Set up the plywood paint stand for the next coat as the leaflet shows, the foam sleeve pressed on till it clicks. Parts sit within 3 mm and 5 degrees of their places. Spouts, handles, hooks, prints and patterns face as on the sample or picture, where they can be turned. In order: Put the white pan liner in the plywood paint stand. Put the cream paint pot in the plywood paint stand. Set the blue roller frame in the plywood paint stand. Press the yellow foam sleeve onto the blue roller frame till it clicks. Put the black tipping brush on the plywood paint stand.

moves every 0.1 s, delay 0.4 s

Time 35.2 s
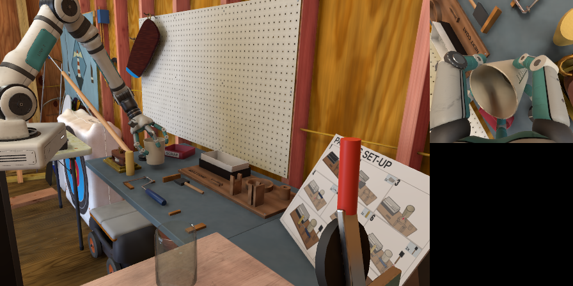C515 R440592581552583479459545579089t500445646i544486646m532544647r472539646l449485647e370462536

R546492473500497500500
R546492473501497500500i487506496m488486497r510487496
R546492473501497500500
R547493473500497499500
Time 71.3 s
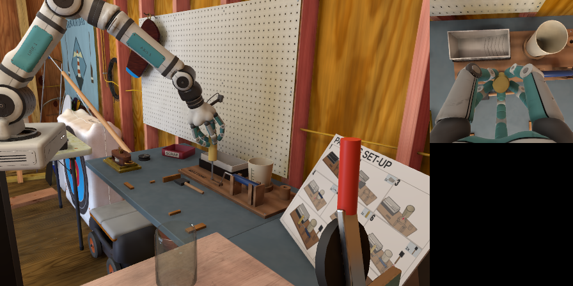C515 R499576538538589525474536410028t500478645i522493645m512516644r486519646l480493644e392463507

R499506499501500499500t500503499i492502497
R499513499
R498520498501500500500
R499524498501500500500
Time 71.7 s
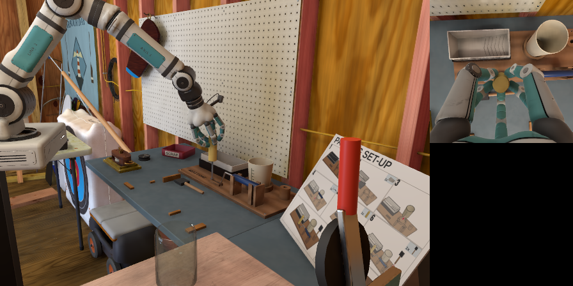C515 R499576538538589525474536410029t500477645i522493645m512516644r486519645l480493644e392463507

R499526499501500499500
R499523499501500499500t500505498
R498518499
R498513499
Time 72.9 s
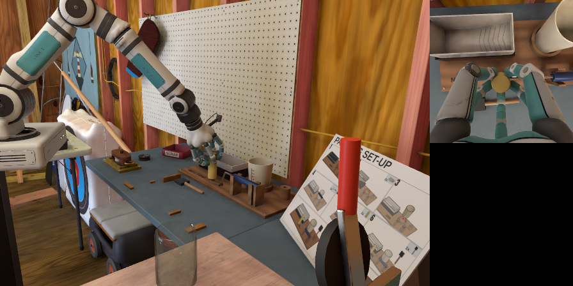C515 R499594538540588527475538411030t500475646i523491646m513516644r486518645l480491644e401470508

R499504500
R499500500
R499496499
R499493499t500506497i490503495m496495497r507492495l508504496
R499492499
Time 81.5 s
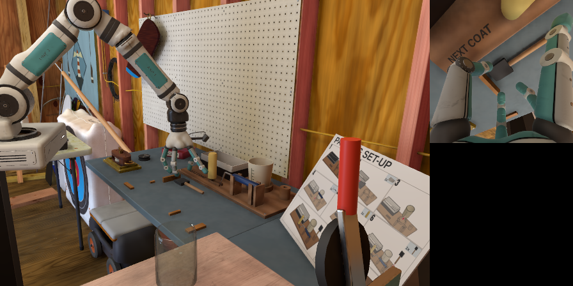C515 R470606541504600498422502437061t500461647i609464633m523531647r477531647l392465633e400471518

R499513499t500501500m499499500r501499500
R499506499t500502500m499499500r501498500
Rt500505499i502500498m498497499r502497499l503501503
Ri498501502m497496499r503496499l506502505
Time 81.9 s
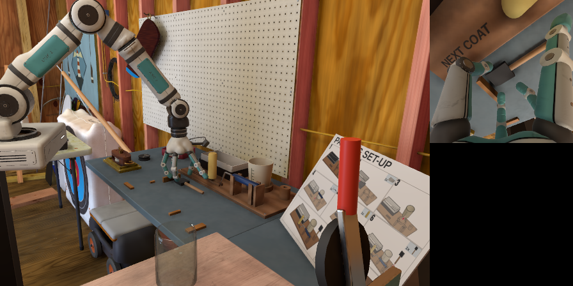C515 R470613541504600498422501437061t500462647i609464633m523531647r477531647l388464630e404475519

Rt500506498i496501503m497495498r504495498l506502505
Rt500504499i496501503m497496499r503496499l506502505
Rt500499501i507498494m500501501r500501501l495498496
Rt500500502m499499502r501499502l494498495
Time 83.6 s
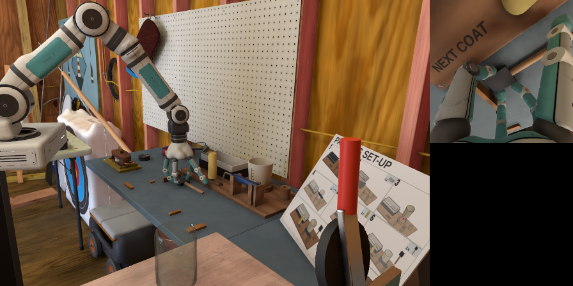C515 R470615541504600498422502437041t500471646i606465635m517523646r483523646l393465634e404476519

R499492499l507502504
R499490499l507502504
R500491499
R500493499l504502502
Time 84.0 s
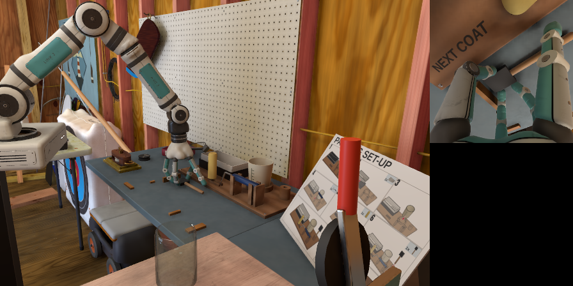C515 R470615541504600498422502437041t500472646i600467640m517524646r484523646l401467640e404475519

R500495499
hold
Rl502501501
hold
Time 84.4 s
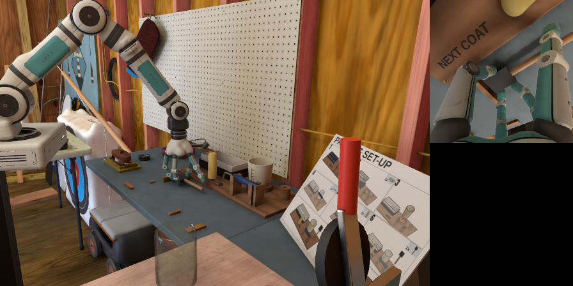C515 R470612541504600498422502437041t500471646i600467640m517524646r484523647l407470644e402474519

R499499499
R499491499
R499480499
R500465499501500499500
R502453498501501499500
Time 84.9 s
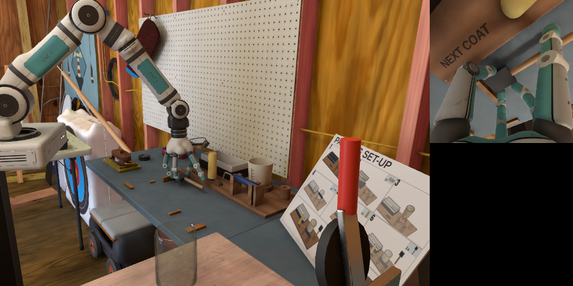C515 R470611541504600498422502437041t500471646i600467640m517524646r484523647l410471645e402473519

R509454494504505496500
R518463490507509493500
R523474487509512492500
R525482487510513492500
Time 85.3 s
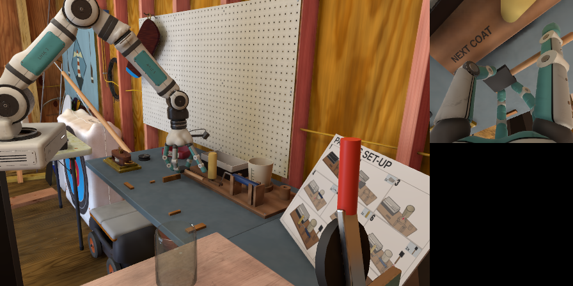C515 R471597541505600499422503437041t500471646i600467640m517524646r484523647l411471645e395467516

R524487487511513492500
R524488487511512491500
R524487487511512492500
R523487487512512493500
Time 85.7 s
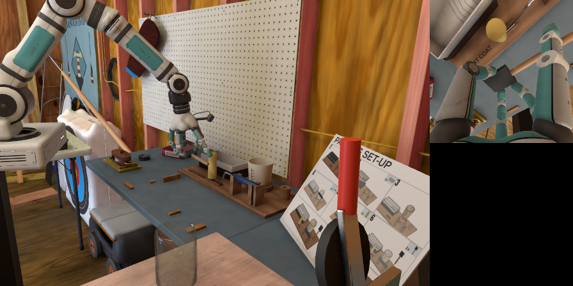C515 R480585537517598509414519452041t500471646i600467640m517524646r484523647l411471645e390463510

R524488487512512493500m498495498
R524488487513512493500
R524488487513511493500
R524488487513511493500
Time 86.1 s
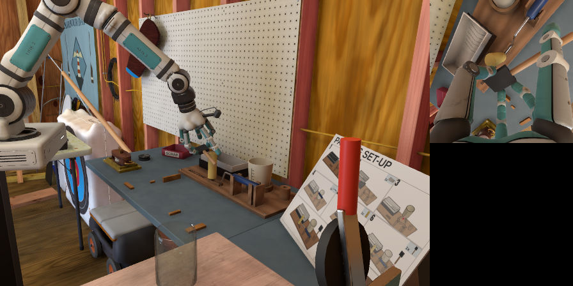C515 R491580532530593522410536474041t500471646i600467640m517524646r483523647l411471645e390462505

R524489488514511494500
R524490488515510495500
R524489488515510495500
R524489487516510495500
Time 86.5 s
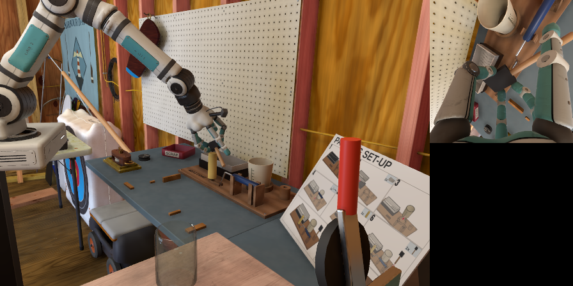C515 R503575527544584532412547497041t500471646i600467640m517523646r484523647l411471645e392463501

R523490488516509495500
R524490488516509496500
R524490488516508496500
R524490488517508496500r502493497
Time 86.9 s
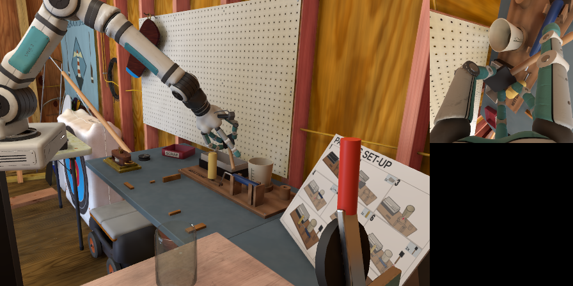C515 R514570522555572542417551522041t500471646i600467640m517523646r484523647l411471645e396466497

R524490488517507496500
R524491488517507497500
R524492488517506497500
R524492488518506497500
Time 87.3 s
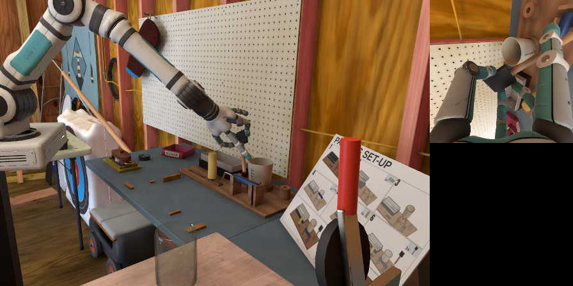C515 R525566517565557551424547544041t500471646i600467640m517523646r483523647l411471645e402470493

R524491488518505497500m499496499r503494498
R524491489518504497500
R524492488518504498500
R524493488518504498500
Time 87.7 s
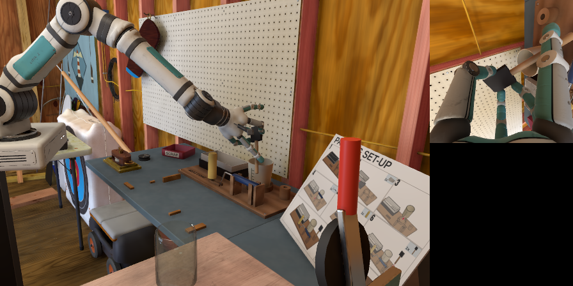C515 R537562512572540557430536562041t500471646i600467640m517523646r483523646l411471645e409478489

R524493489518503498500
R523496489518502498500
R521507489517502498500
R518521491514501498500
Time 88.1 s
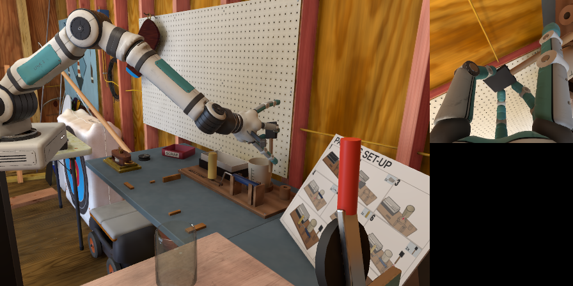C515 R548558508576522561435520573041t500471646i600467640m517523646r483523647l411471645e417488485

R511527495509501499500
R503525498
R499515500
R498508501
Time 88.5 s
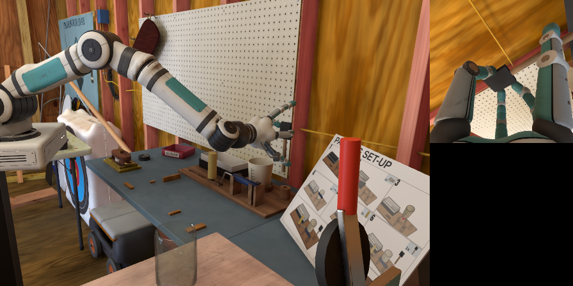C515 R558561503578505563437503578041t500471646i600467640m517523646r483523647l411471645e425503481

R499502501
hold
hold
hold
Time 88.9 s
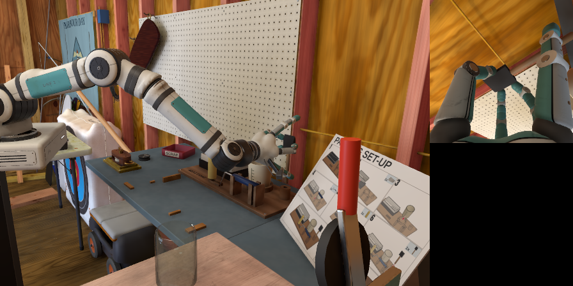C515 R559569503578503562438500578041t500471646i600467640m517523646r483523647l411471645e427510481

hold
hold
R498498501
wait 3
R498503499
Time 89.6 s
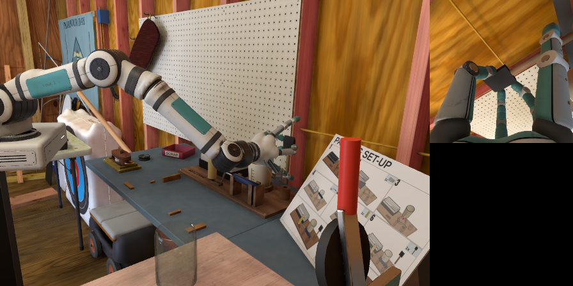C515 R559570503578503562438500578041t500471646i600467640m517523646r483523647l411471645e427510481

R498507499500499500500
hold
R499501499
hold
hold
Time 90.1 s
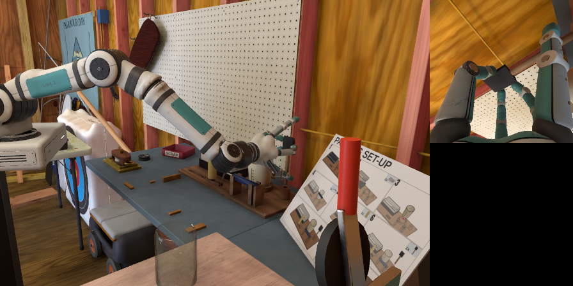C515 R558571503578503563437500578041t500471646i600467640m517523646r483523647l411471645e427511481

R499499501500501500500
R499500501
R499503501
R499508500
R499512500
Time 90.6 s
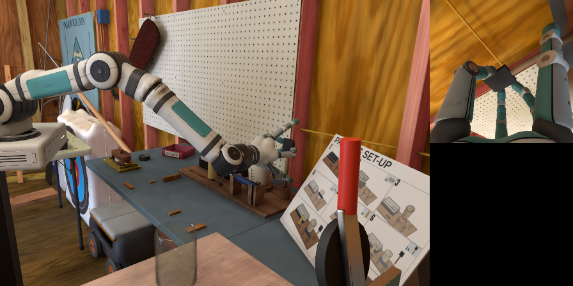C515 R558572503578503563437500578041t500471646i600467640m517523646r483523647l411471645e427511480

R499513500
R499514500
R499513500
R498511500
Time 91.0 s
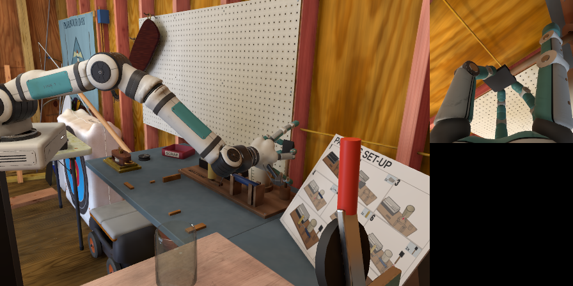C515 R559575503578503562438500578041t500471646i600467640m517523646r483523647l411471645e428514480

R498508500
R499504500
hold
hold
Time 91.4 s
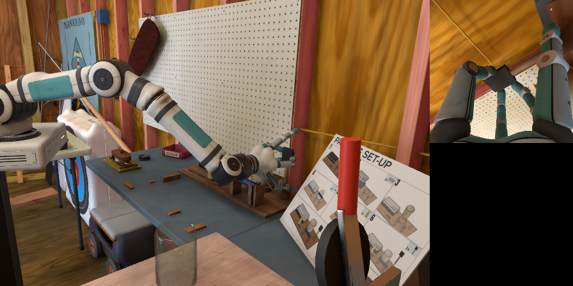C515 R559581503578503562438500578041t500471646i600467640m517523646r483523647l411471645e429518480

Rt500506498m499497499r502495498
Rt500502500m500499500r501498500
Rt500499500m501500500r500501500
Rm501501500
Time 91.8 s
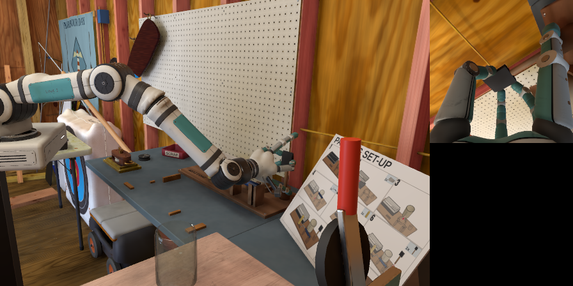C515 R559583503578503562438500578042t500470647i600467640m517524647r483523647l411471645e430519480

Rr499501500
Rt500499500m501501500
Rt500497500m502503500r498502500
Rt500492500i504499497m504505500r496506500l492497496
Rt500491500i507498495m505507500r494508500l487496492
Rt500494500i510497492l484495490
Ri507498494m503504500l485495489
Ri506498495l489496492
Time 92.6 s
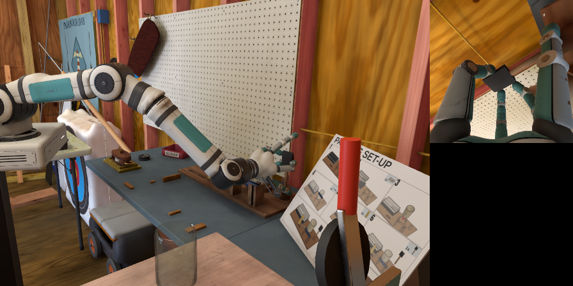C515 R559583503578503562438500578050t500466647i600467640m519527647r481526647l410471645e430519480

R497498499i505498496l492497494
R491496494
R484491488t500499500m501501500
R476478482t500495500m503503500r498503500l498499498
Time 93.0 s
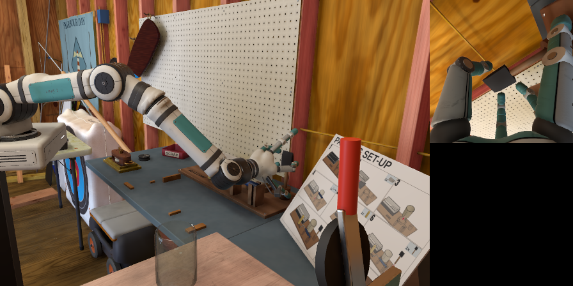C515 R559583503578503562438500578064t500460647i609465633m523532647r476532647l392465633e430519480

R472465478t500492500i502500498m505506500r496506500
R470459477t500490500m505508500r494508500
R472460478m504506500l499500499
R477466483i503499497
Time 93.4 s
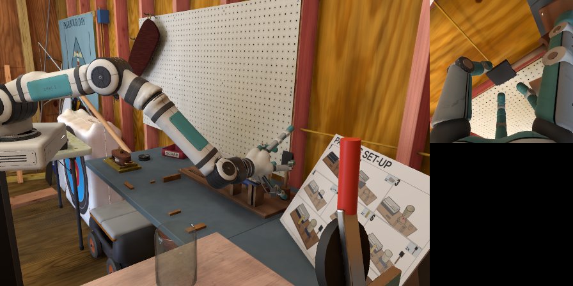C515 R552579498578503562438500578066t500459647i611464631m524533647r476533647l389464631e427511478

R483475488
R491487493
hold
Ri502499498
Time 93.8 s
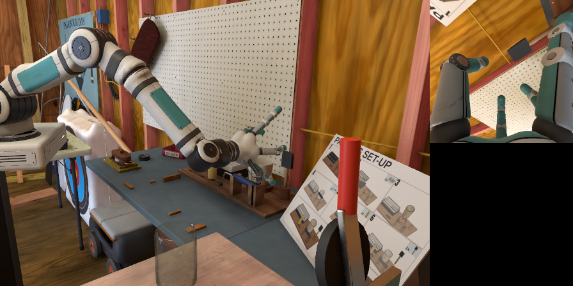C515 R541562489578503562438500578084t500450647i611464631m529540647r471540647l387463629e418494474

hold
hold
Ri500500499
hold
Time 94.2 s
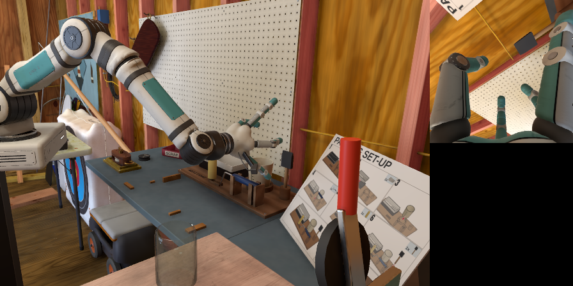C515 R539560487578503562438500578085t500449647i612464630m529541647r470541647l387463629e416491473

hold
Ri503499497
Ri504499496
Ri504499496
Ri504499496
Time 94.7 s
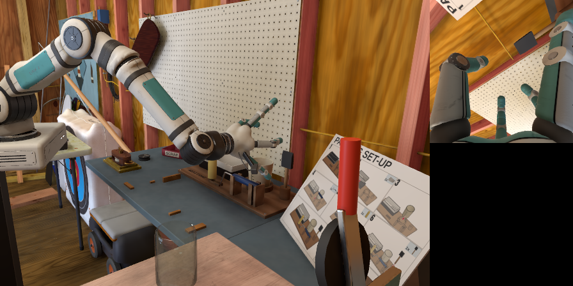C515 R539559487578503562438500578085t500449647i610464632m529541647r470541647l387463629e416491473

hold
hold
hold
hold
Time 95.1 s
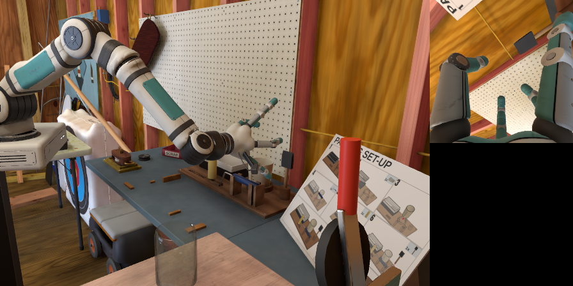C515 R539559487578503562438500578085t500449647i610464632m529541647r470541647l387463629e416491473

hold
hold
hold
hold
